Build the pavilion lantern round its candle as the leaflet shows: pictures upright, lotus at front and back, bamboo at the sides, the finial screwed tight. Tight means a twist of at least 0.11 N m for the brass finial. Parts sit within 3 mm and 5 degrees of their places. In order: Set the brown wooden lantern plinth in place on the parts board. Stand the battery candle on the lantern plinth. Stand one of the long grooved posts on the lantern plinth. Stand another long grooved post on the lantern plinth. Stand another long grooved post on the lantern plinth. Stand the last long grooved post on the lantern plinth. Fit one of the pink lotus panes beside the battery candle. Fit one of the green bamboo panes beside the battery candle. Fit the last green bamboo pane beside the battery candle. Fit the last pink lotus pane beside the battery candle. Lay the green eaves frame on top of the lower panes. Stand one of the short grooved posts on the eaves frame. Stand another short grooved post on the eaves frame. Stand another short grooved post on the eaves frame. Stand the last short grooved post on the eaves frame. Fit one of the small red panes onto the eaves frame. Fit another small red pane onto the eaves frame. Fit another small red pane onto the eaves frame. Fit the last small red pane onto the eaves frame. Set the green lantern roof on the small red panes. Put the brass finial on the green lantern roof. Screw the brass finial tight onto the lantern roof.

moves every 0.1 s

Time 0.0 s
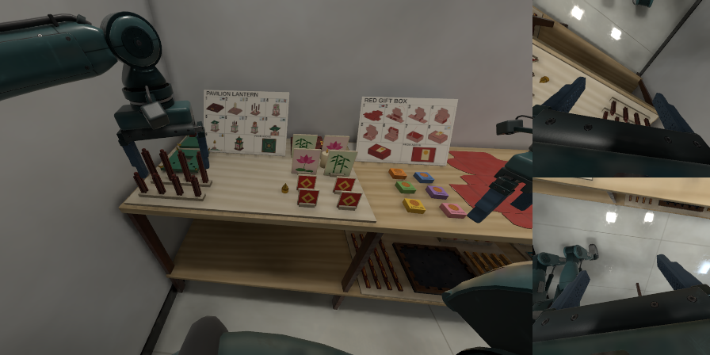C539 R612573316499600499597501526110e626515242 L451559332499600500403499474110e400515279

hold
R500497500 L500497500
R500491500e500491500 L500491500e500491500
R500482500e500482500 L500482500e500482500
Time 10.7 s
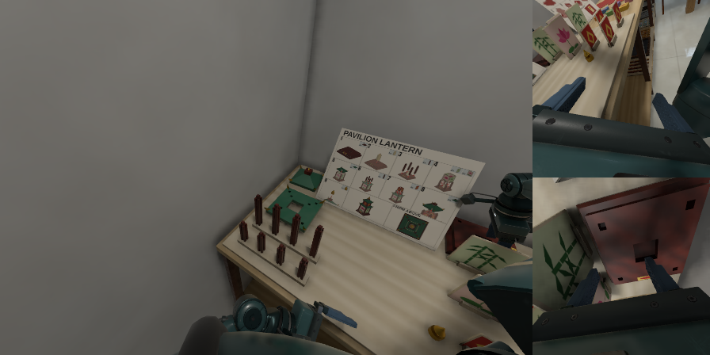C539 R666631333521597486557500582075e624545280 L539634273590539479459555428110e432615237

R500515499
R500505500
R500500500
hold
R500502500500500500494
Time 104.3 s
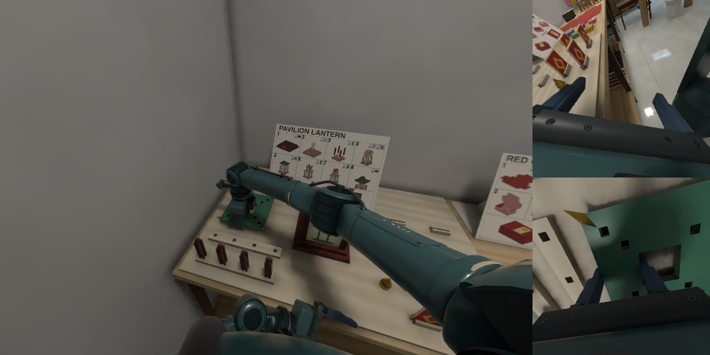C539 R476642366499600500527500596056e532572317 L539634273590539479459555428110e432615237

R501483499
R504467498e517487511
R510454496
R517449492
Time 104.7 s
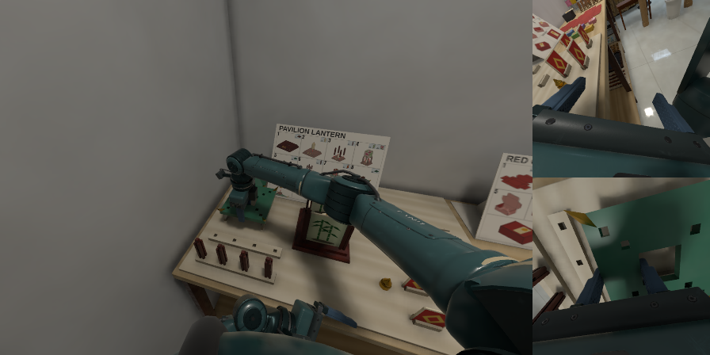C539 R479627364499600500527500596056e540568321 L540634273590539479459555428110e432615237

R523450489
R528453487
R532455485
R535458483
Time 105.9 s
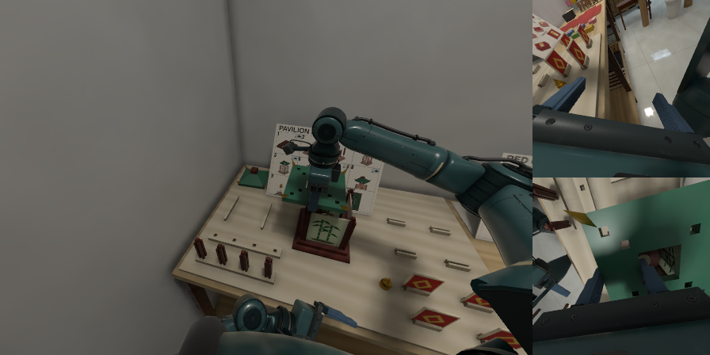C539 R532596344500600500527500596056e596554312 L539634273590539479459555428110e432615237

R540513489
R526516493
R513511497
hold
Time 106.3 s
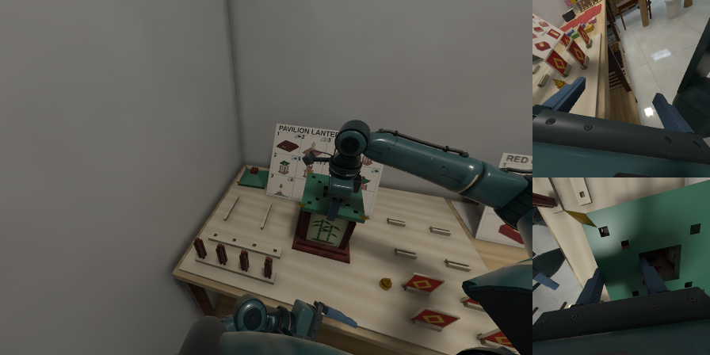C539 R542601342500600500527500596056e606554303 L539634273590539479459555428110e432615237

R500500500
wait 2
R500499500
R500500500
R500502500
R501505500
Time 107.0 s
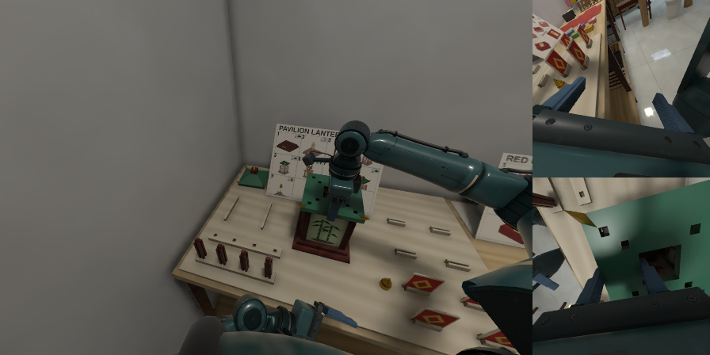C539 R542601342500600500527500596056e606555303 L539634273590539479459555428110e432615237

R501508500501499501500
R500509500
R500508500500500500500
R500506500
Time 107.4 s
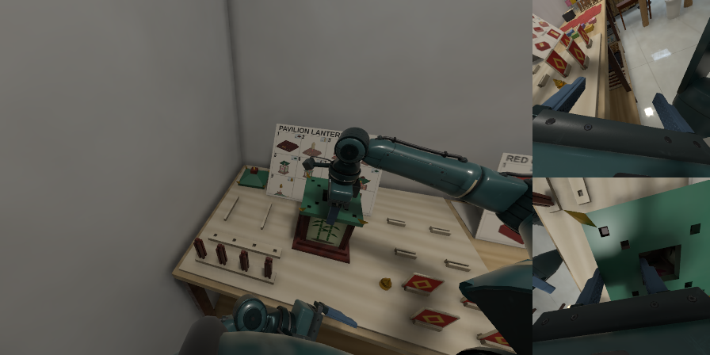C539 R542605342499600500527500596056e607556302 L539634273590539479459555428110e432615237

R500503500
hold
hold
R500501500500500500511
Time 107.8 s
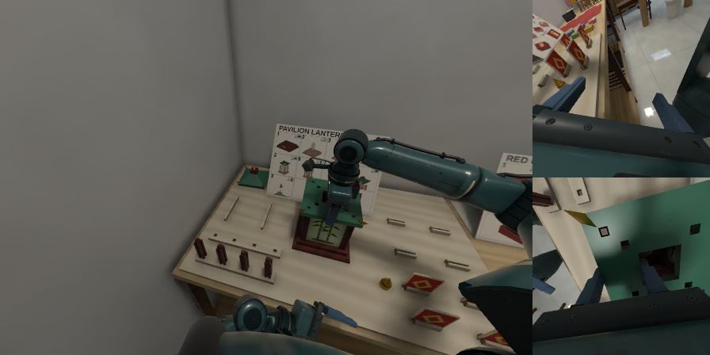C539 R542605342499600500527500596056e607556303 L539634273590539479459555428110e432615237

hold
hold
hold
R500497500
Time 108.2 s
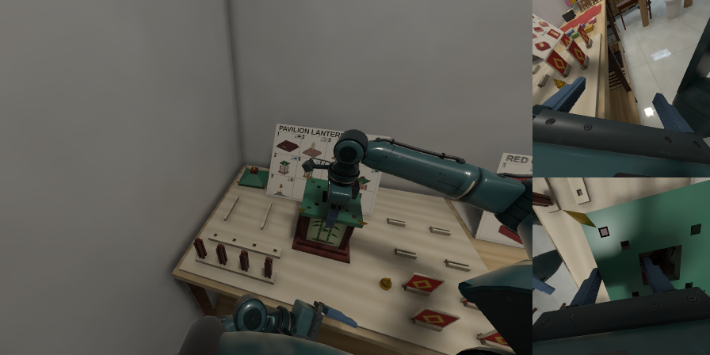C539 R542606342499600500527501596067e607556302 L539634273590539479459555428110e432615237

R500485500
R498472498501500501495
R487470486501500503500
R474475472501500504493
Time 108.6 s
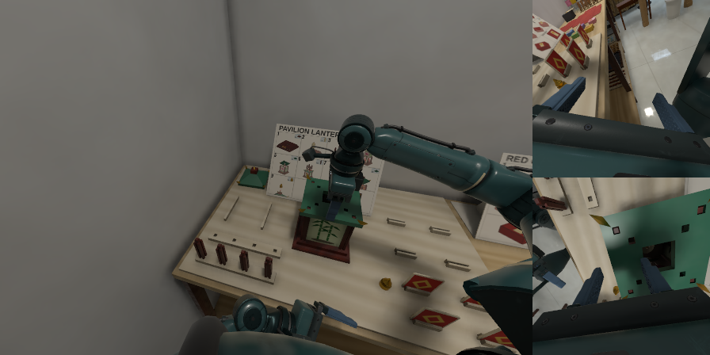C539 R539595338496600501527500596058e607554303 L539634273590539479459555428110e432615237

R465484464501500505500e494497507
R461491464502500506495
R458502468501500506500
R456511474501500506495
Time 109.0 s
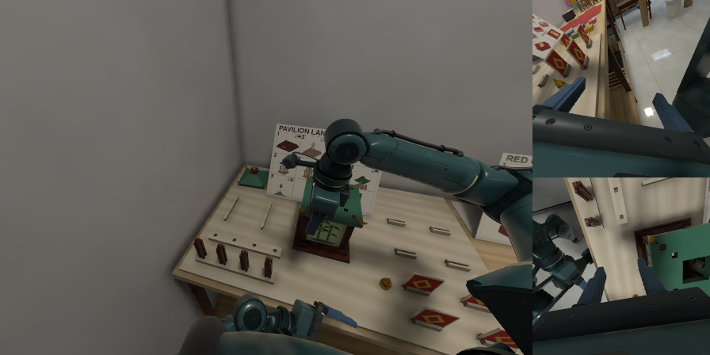C539 R522593323488599503527500596048e602554307 L539634273590539479459555428110e432615237

R454520480501500507500
R454526486501500507496
R456530490501500506500
R460532493502500506497
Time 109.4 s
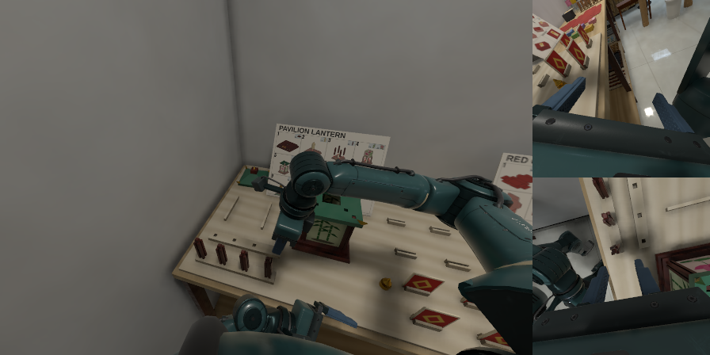C539 R503604317479598505527501596040e590563313 L540634273590539479459555428110e432615237

R473531496502500505500
R486528498501500504500
R495517499
R499506500
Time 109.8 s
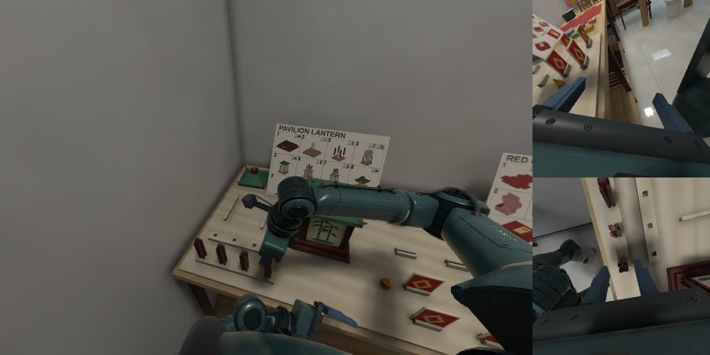C539 R497613316475597506527501596040e586570313 L539634273590539479459555428110e432615237

hold
hold
hold
R499519501500500501496
R499537501500500501489
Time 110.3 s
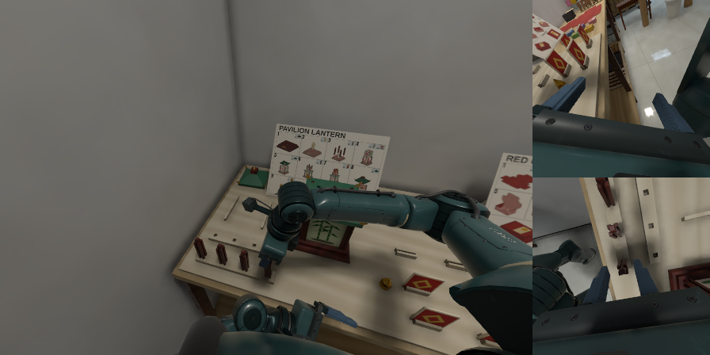C539 R497619316474596506527501596035e586571312 L540634273590539479459556428110e432615237

R500540500
R500530500e500508495
R500517500
R500506500
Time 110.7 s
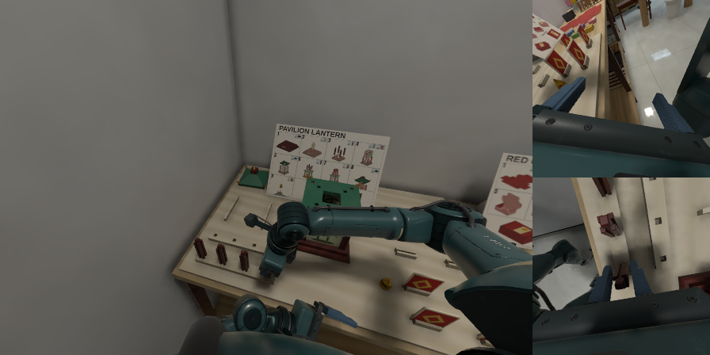C539 R497629316474596506527501596029e586576309 L539634273590539479459555428110e432615237

hold
R500500500500500500471
hold
hold
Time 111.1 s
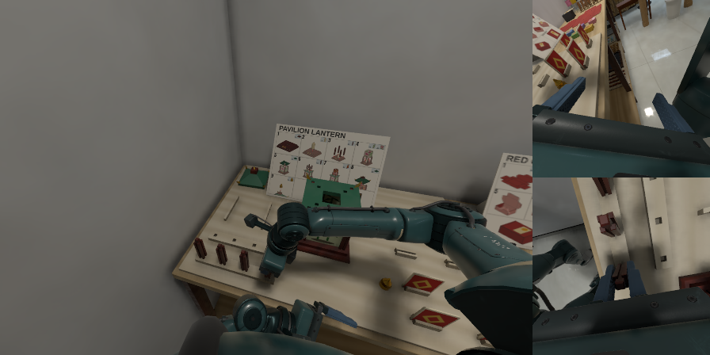C539 R497630316474596506527501596018e587576309 L539634273590539479459555428110e432615237

hold
R501497500
R501485501
R503470502
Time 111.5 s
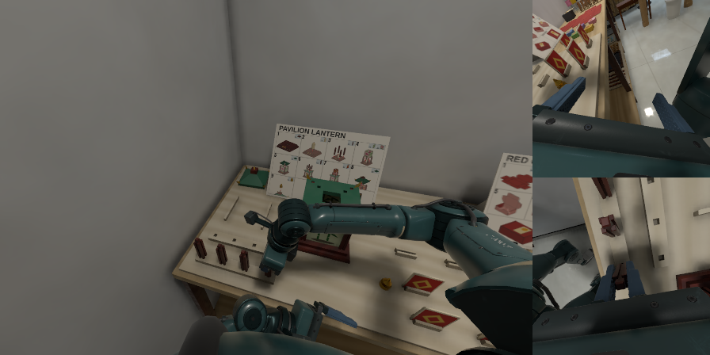C539 R497625316474596506527501596018e587575310 L540634273590539479459555428110e432615237

R512461505
R521458509
R527458513
R530458514
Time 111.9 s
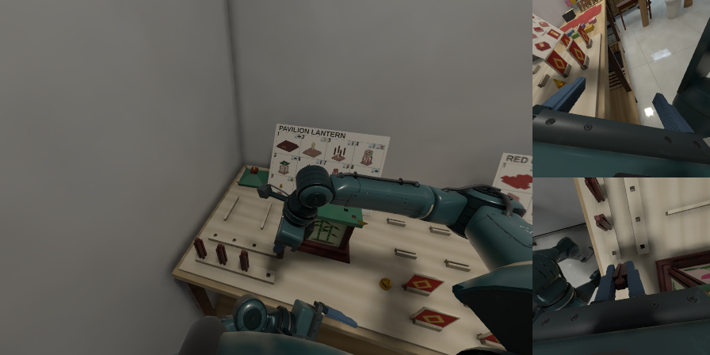C539 R507608321474596506527501596018e594566310 L539634273590539479459555428110e432615237

R530459514
R530460514
R530461515
R532462517
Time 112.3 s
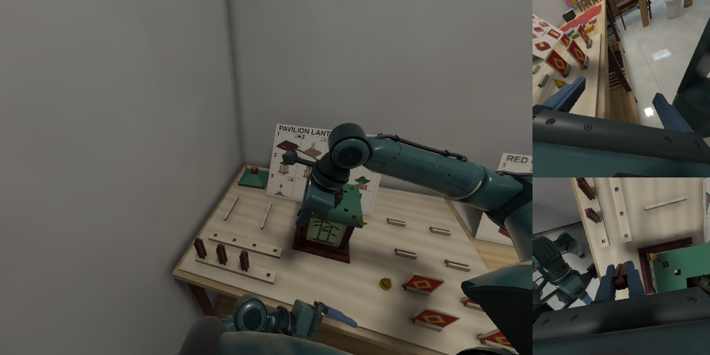C539 R520590327474596506527501596018e604556305 L539634273590539479459555428110e432615237

R534466520
R535471524
R537479529
R538488533
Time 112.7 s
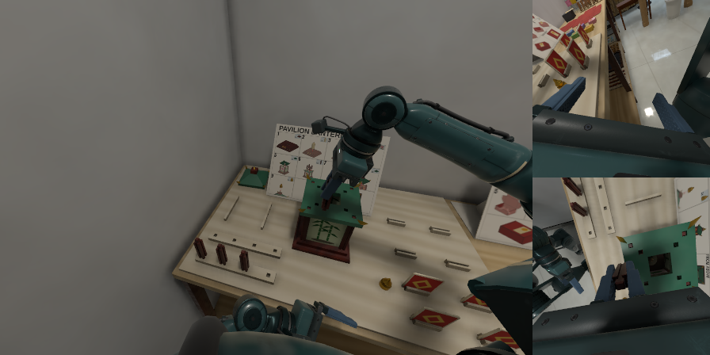C539 R535580339474596506527501596018e611550300 L540634273590539479459555428110e432615237

R537498536
R536504539e505495495
R534508539501500499500e501498499
R533509537e499501501
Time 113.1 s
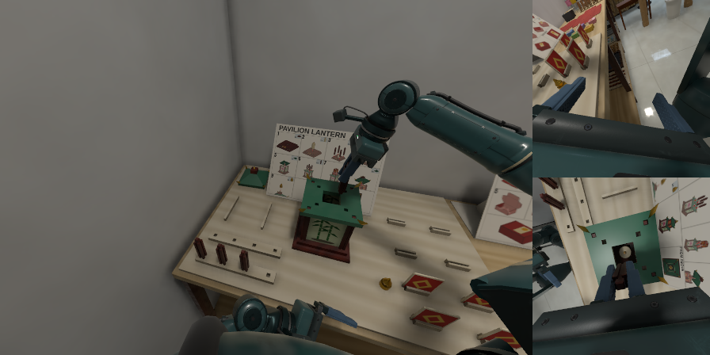C539 R550581355474596506527501596018e613548298 L539634273590539479459556428110e432616237

R526513529
R518513521
R509509511
hold
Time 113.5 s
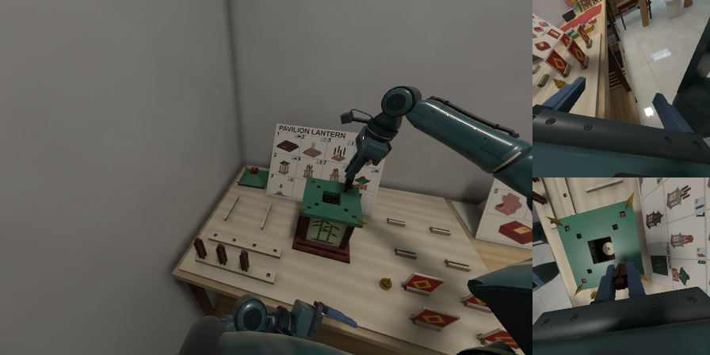C539 R556585363475597507527500596018e612549298 L539634273590539479459555428110e432615237

hold
hold
R499502500
R499504500
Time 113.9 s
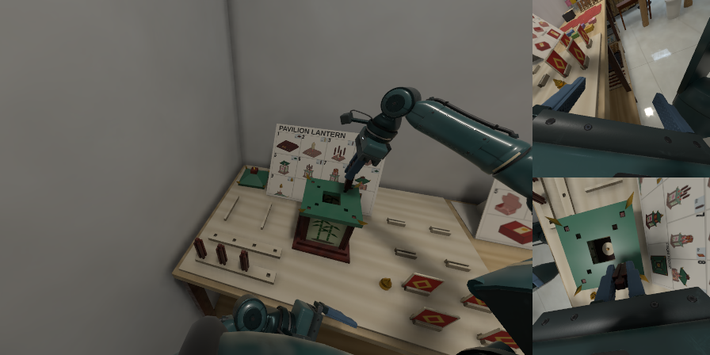C539 R556586363475597507527500596018e612549298 L539634273590539479459555428110e432615237

R499507500
R500508500
R500509500
R500509500
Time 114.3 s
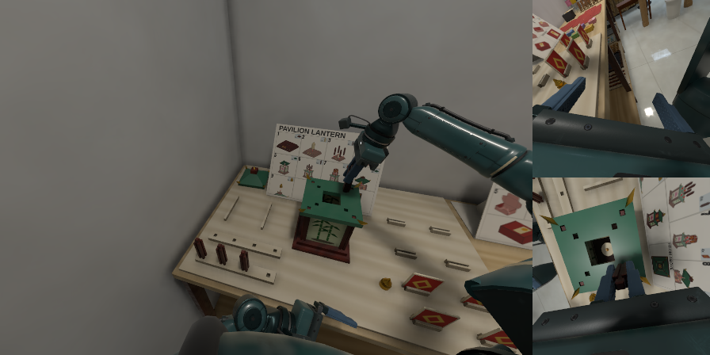C539 R556589363475597507527500596018e612550298 L539634273590539479459555428110e432615237

hold
hold
R500501500
hold
R500501500500500500511
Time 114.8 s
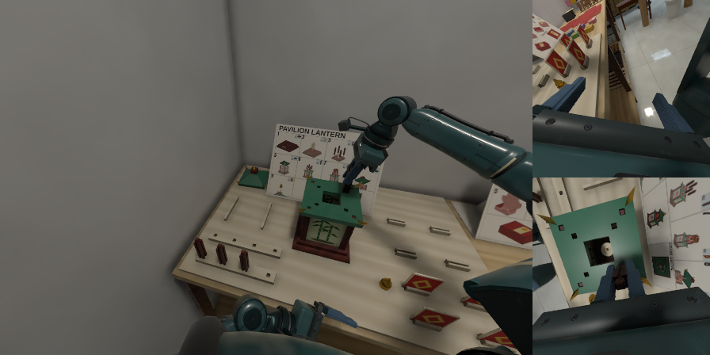C539 R556590363475596507527500596018e612550298 L540634273590539479459556428110e432615237

hold
hold
hold
R500497500
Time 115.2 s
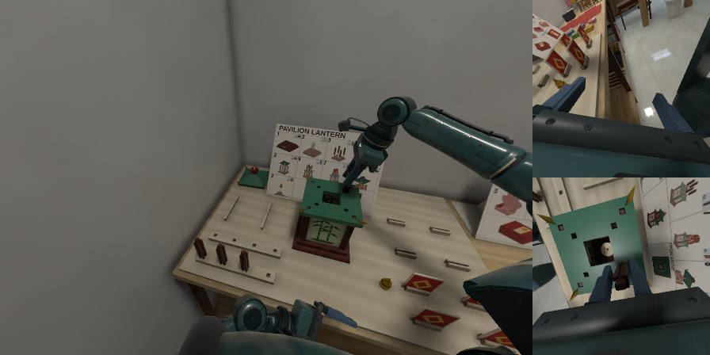C539 R556590363475597507527500596029e612551298 L540634273590539479459555428110e432615237

R500484500
R498471501
R491466502
R481471504500500500503
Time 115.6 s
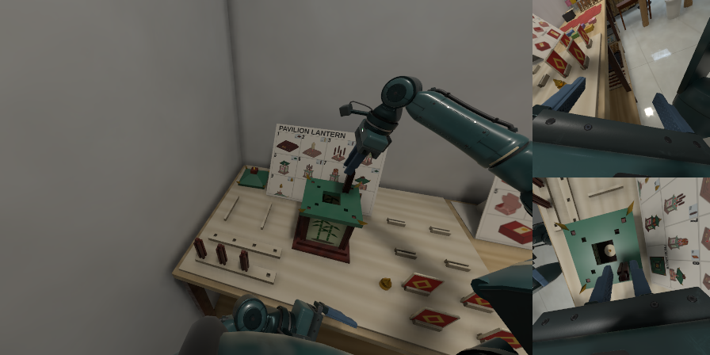C539 R554579363475596507527500596029e610549300 L539634273590539479459555428110e432615237

R467489506
R456507507
R452518503
R453520496e480508515
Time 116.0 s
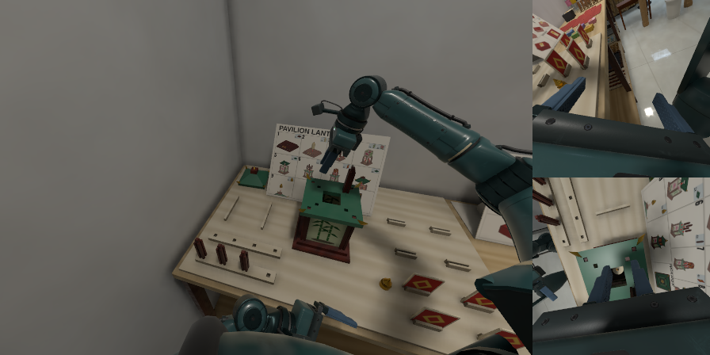C539 R535582365475597507527500596032e601551309 L540634273590539479459555428110e432615237

R454520487e485508510
R456520481500500501503
R458521475
R460521472500500500500
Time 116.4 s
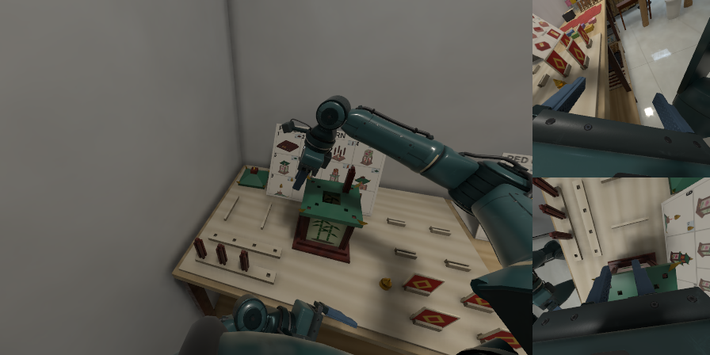C539 R517590356474596507527501596035e594555313 L540634273590539479459555428110e432615237

R462521470
R464520469
R464521467
R464520467500500500504
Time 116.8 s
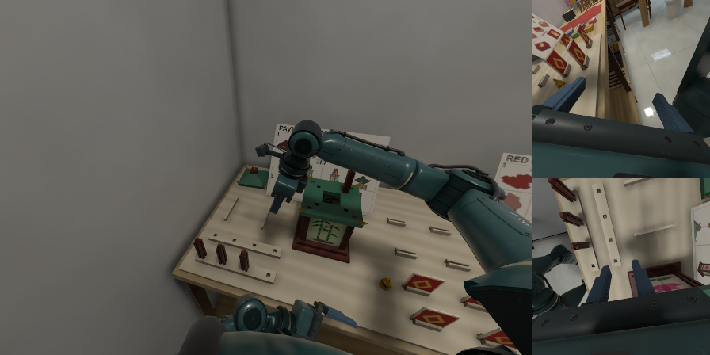C539 R502599342475597507527500596035e587560316 L539634273590539479459555428110e432615237

R464521466
R465520467500500501503e476512506
R465520467
R467519469
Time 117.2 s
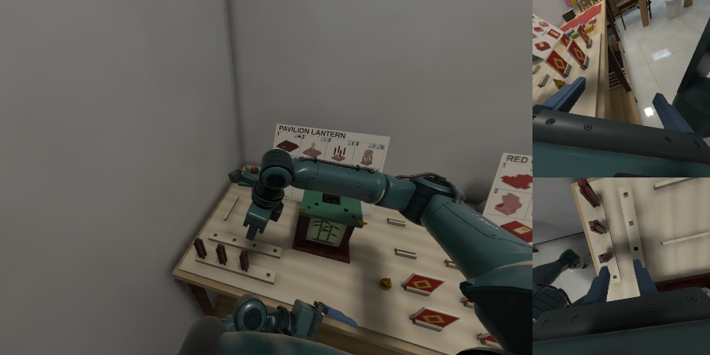C539 R487608327474596507527501596039e577566318 L539634273590539479459555428110e432615237

R474519475
R482517483
R491510492
R497504497
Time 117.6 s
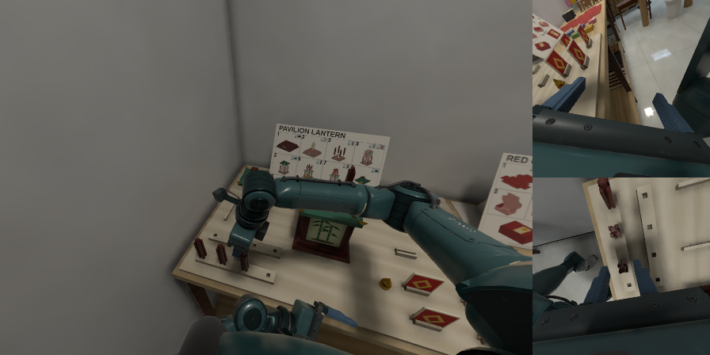C539 R480613321474596507527501596039e569571318 L540634273590539479459555428110e432615237

hold
hold
R500519500500500499497
R500536500
R500539500500500500491
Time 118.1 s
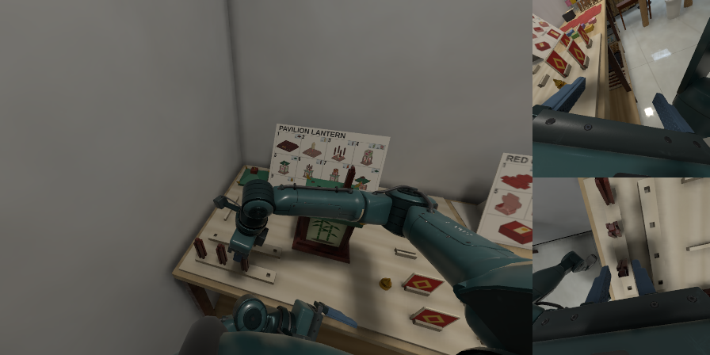C539 R480621321475597506527501596036e569574317 L540634273590539479459555428110e432615237

R500530500
R501518500
hold
R500500501
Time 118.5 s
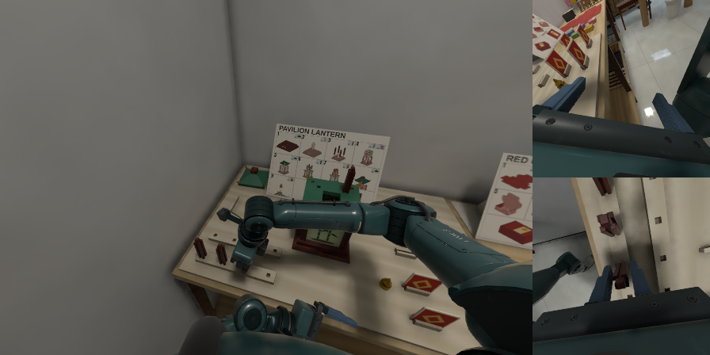C539 R480629321475597506527501596029e570578315 L539634273590539479459555428110e432615237

R500500500500500500471
hold
hold
hold
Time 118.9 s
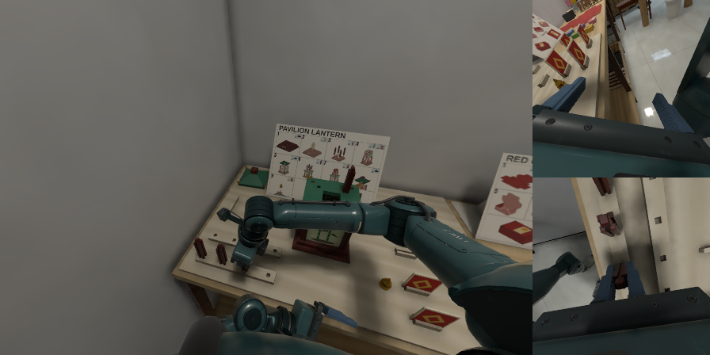C539 R480629321475596506527501596018e570578315 L539634273590539479459555428110e432615237

R500497500
R501485501
R503472504
R512466514
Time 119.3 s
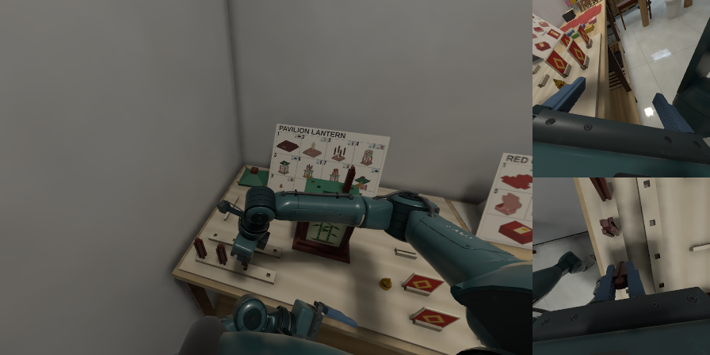C539 R481622322474596507527501596018e570576316 L540634273590539479459555428110e432615237

R521466523
R526467528e521475504
R526468529e521477502
R526467530
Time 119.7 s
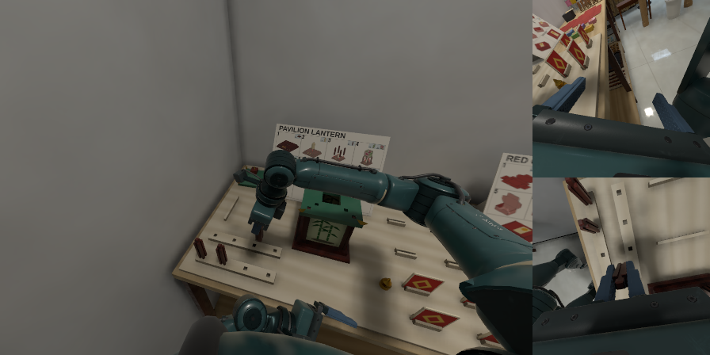C539 R492608334475597507527501596018e578566318 L539634273590539479459556428110e432615237

R527468530
R527468530
R527469529
R526468530
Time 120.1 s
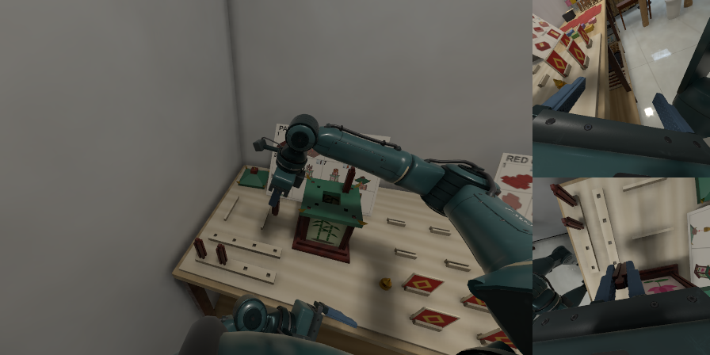C539 R504594347475597507527501596018e585559317 L539634273590539479459555428110e432615237

R527468530
R529470529
R532472528
R536477526
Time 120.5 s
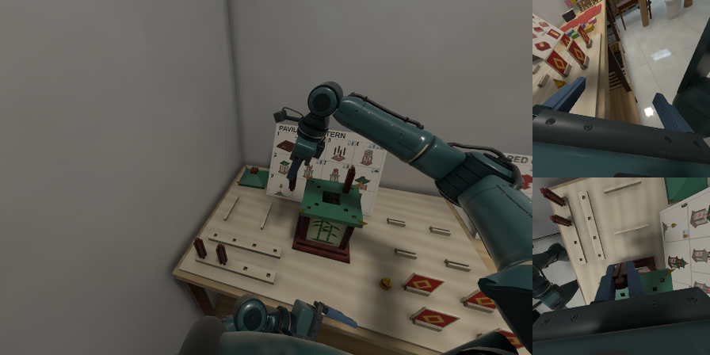C539 R516581360475597507527500596018e589552317 L540634273590539479459555428110e432615237

R540483524
R545494519
R544504513e521496487
R532515508
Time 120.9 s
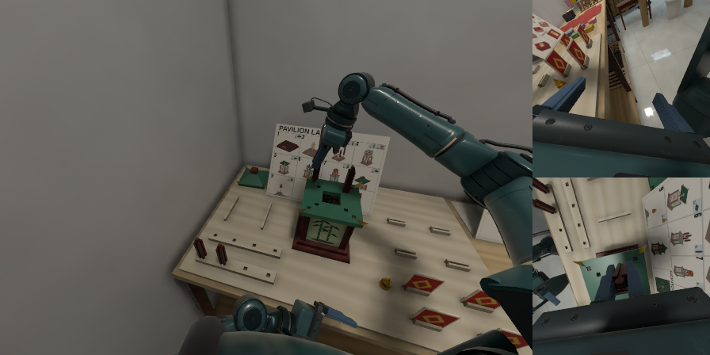C539 R534580367475597507527500596018e596550312 L539634273590539479459555428110e432615237

R517520504
R506516501
hold
hold
hold
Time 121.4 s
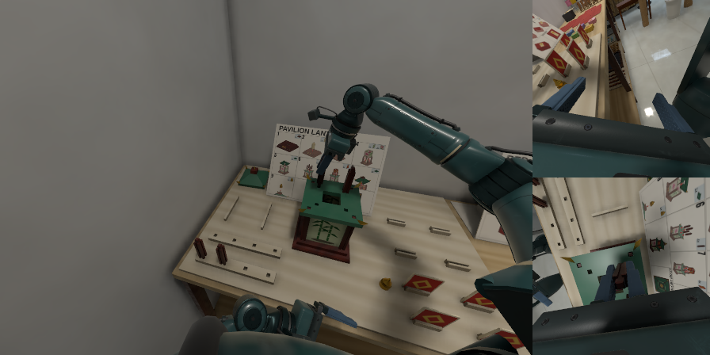C539 R537585368475597507527500596018e599551310 L539634273590539479459555428110e432615237

R500502500
R500504500
R500507500
R500508500
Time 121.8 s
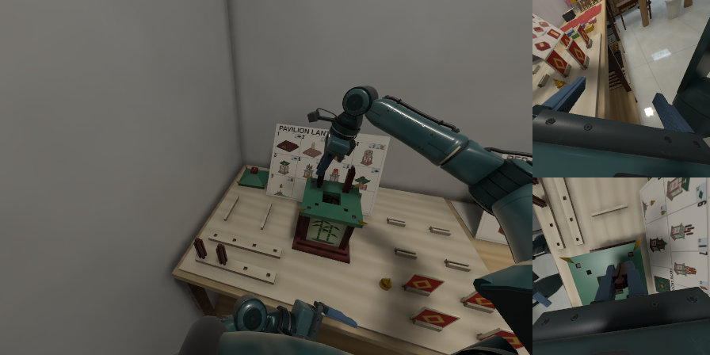C539 R537587368475597507527500596018e599552310 L539634273590539479459555428110e432615237

R500509500
R500508500
R500506500
hold
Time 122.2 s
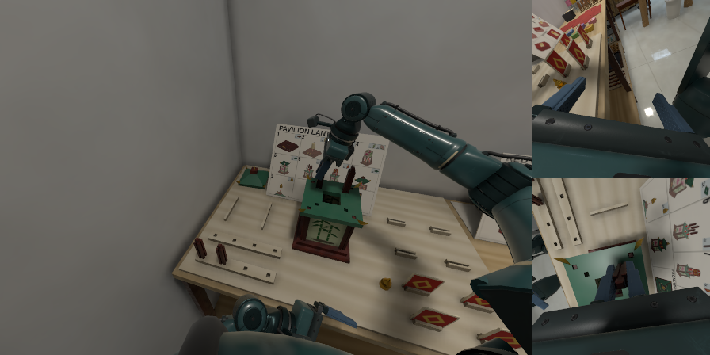C539 R537590368475597507527500596018e600553309 L539634273590539479459555428110e432615237

hold
R500501500500500501511
hold
hold
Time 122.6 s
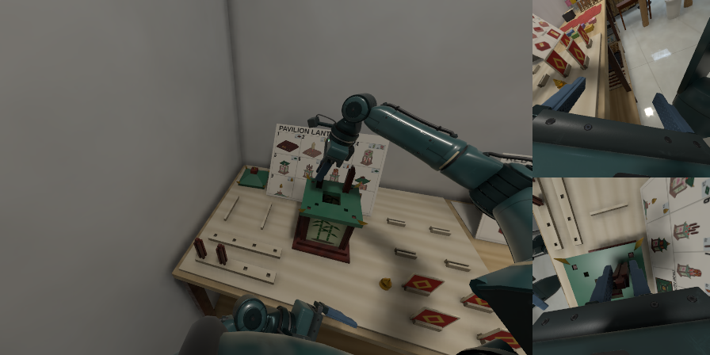C539 R537590368474596507527500596029e600553309 L539634273590539479459555428110e432615237

hold
R500491500
R500477501
R495468501500500499500
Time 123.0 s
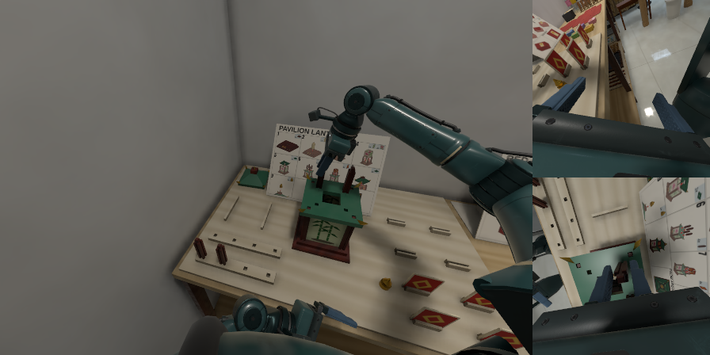C539 R537584368474596507527500596029e599552310 L539634273590539479459555428110e432615237

R487467502499500498500
R475479505499500498503
R463498507499500497500
R455514504499500496500
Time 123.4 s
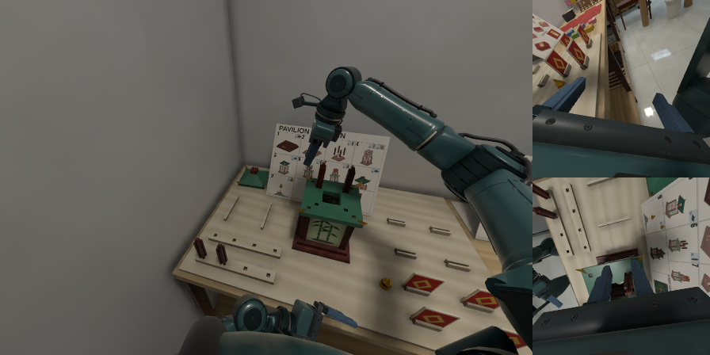C539 R524579370478597506527501596032e590549317 L539634273590539479459555428110e432615237

R453519499499500496500e467502516
R455520491499500496500
R458521484499500496500
R460522477499500497503
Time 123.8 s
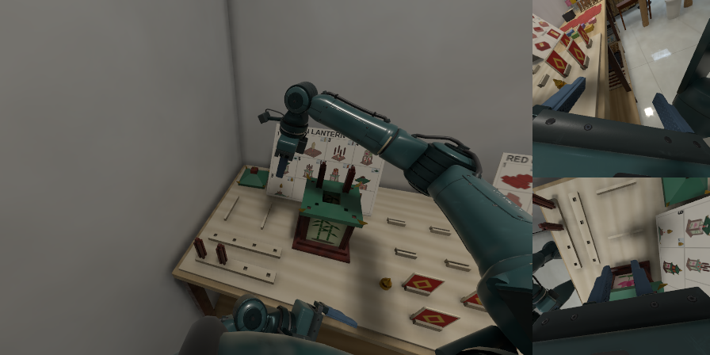C539 R506587365484599504527501596032e576551322 L540634273590539479459555428110e432615237

R462521473499500497500
R463521470499500496504
R465521468499500496500
R466521467499500497500
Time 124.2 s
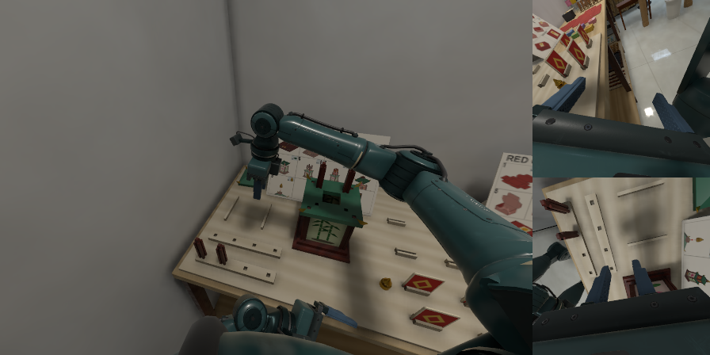C539 R491596352490599503527500596036e566555324 L540634273590539479459555428110e432615237

R467520466499500497500
R467521466499500496503e472508501
R467520467499500496500
R467520467499500497500
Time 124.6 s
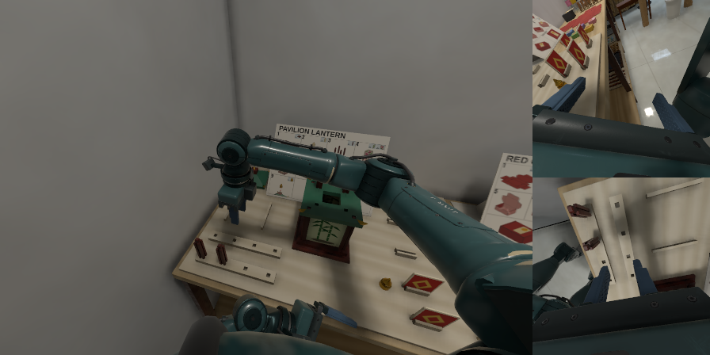C539 R477605337495600501527500596039e555560324 L540634273590539479459556428110e432615237

R468520466498500497500
R472519471499500497500
R479519478499500497500
R488514487
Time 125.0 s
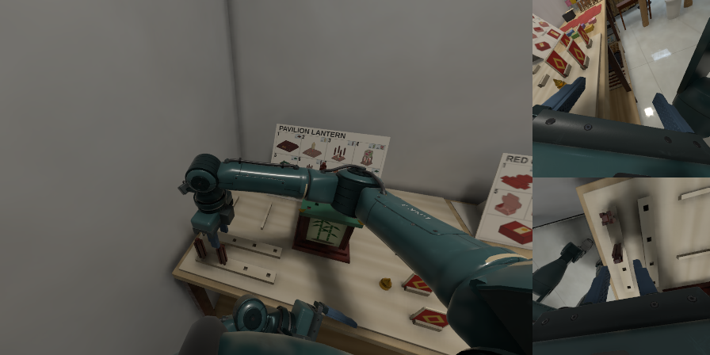C539 R466613326500600499527501596039e542564322 L540634273590539479459555428110e432615237

R495507495
hold
hold
hold
R500518500500500500497
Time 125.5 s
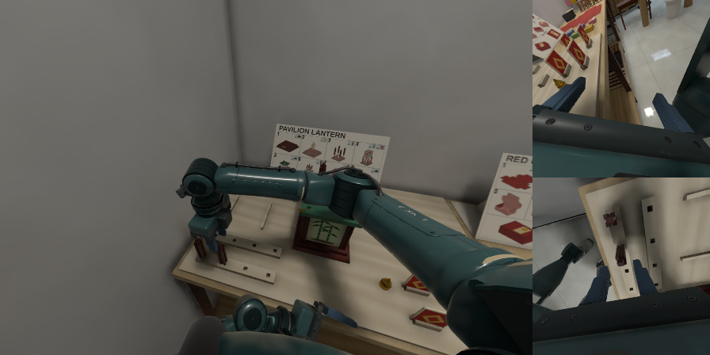C539 R465614326499600499528501596039e541565322 L540634273590539479459555428110e432615237

R500536500500500500490
R500541500
R500531500
R500517499
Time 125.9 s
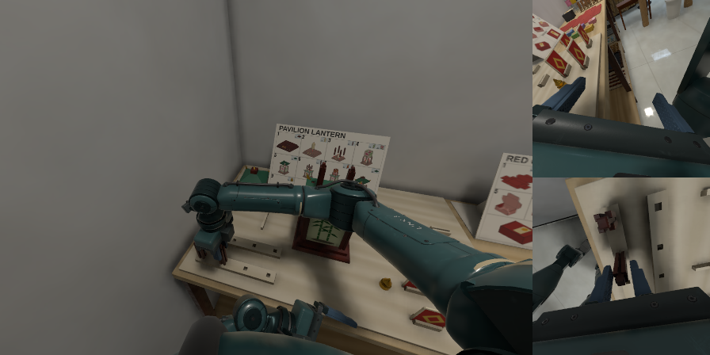C539 R465628325499600499528501596029e541572319 L540634273590539479459555428110e432615237

R500506500
hold
R500500500500500500471
hold
